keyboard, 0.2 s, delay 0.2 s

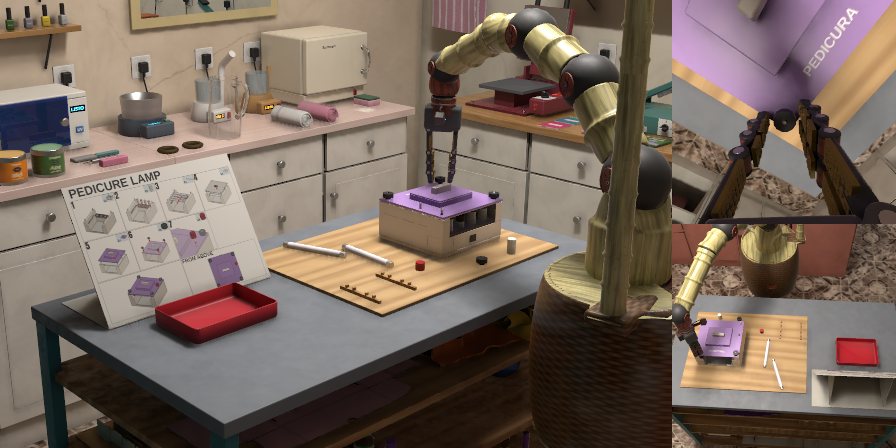R 270 703 2527, 0 100 1, -99 -1 17, 35. Base. Camera 844, 0 31 95, 100 0 0

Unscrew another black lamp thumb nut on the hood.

> a1 e25
